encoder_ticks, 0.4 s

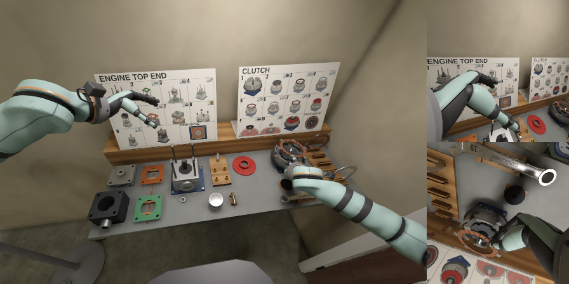R joints 8 57 -26 119 26 -77 -76, 470 -389 936, 90 -44 -4, 4 18 -98, 0, tips 14 34 105, 14 44 106, 6 38 53. L joints 58 65 -36 123 80 -61 108, 479 87 1195, 6 -78 -62, -100 -4 -4, 81, tips 13 10 103, 18 -89 104, 3 -89 105. Torso joints 315. Base. Camera 105 -13 1447, 69 -11 -71, -14 -99 1
2137,2698,1750,3398,2347,1171,1185,0,14,34,105,14,44,106,6,38,53,2703,2784,1643,3452,2960,1355,3276,81,13,10,103,18,-89,104,3,-89,105,315,0,0,2048

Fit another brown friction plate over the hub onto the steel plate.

2138,2706,1735,3392,2341,1177,1167,0,15,46,101,16,33,101,6,38,53,2703,2784,1643,3452,2960,1355,3277,81,13,10,103,18,-89,104,3,-89,105,315,0,0,2048
